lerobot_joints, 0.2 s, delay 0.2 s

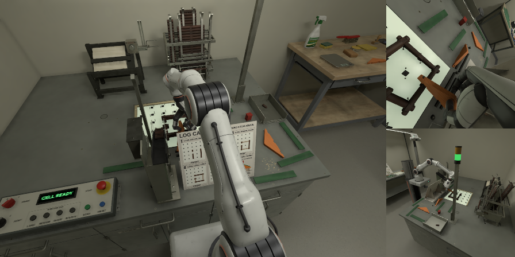R joints -6 51 67 -40 99 68, 665 67 914, -29 43 -85, -15 -90 -41, 2, tips 25 49 154, 26 80 157, 9 64 89, -14 61 80, -32 60 72. Torso joints 575. Base. Head -12 47. Camera 21 140 1641, 67 -14 -73, -21 -98 0
{"j1.pos": -6.3, "j2.pos": 51.3, "j3.pos": 66.5, "j4.pos": -39.6, "j5.pos": 99.3, "j6.pos": 67.5, "grip.pos": 1, "thumb_x.pos": 24.6, "thumb_y.pos": 49.0, "thumb_z.pos": 154.4, "index_x.pos": 25.8, "index_y.pos": 80.0, "index_z.pos": 156.8, "middle_x.pos": 8.9, "middle_y.pos": 63.6, "middle_z.pos": 88.5, "ring_x.pos": -14.3, "ring_y.pos": 61.2, "ring_z.pos": 79.5, "little_x.pos": -31.6, "little_y.pos": 59.7, "little_z.pos": 72.2, "t1.pos": 575.2, "forward.pos": 0.0, "left.pos": 0.0, "turn_left.pos": 0.0, "pan.pos": -11.9, "tilt.pos": 47.0}

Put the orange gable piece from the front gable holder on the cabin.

{"j1.pos": -7.7, "j2.pos": 48.9, "j3.pos": 68.5, "j4.pos": -36.8, "j5.pos": 83.5, "j6.pos": 46.3, "grip.pos": 0, "thumb_x.pos": 25.4, "thumb_y.pos": 55.8, "thumb_z.pos": 151.6, "index_x.pos": 27.0, "index_y.pos": 73.4, "index_z.pos": 153.4, "middle_x.pos": 8.9, "middle_y.pos": 63.2, "middle_z.pos": 88.7, "ring_x.pos": -14.6, "ring_y.pos": 60.9, "ring_z.pos": 79.8, "little_x.pos": -31.0, "little_y.pos": 59.7, "little_z.pos": 72.0, "t1.pos": 575.3, "forward.pos": 0.0, "left.pos": 0.2, "turn_left.pos": 0.0, "pan.pos": -11.8, "tilt.pos": 46.9}
